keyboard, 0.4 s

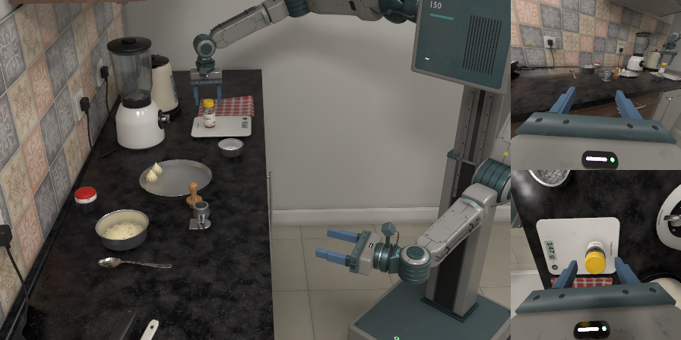R -188 842 1979, 0 100 0, -100 0 -7, 70. L 157 856 1132, -91 0 41, 41 0 91, 75. Camera 961, -1 50 87, 100 2 0

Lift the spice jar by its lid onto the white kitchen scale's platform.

R> a6 r15 s15
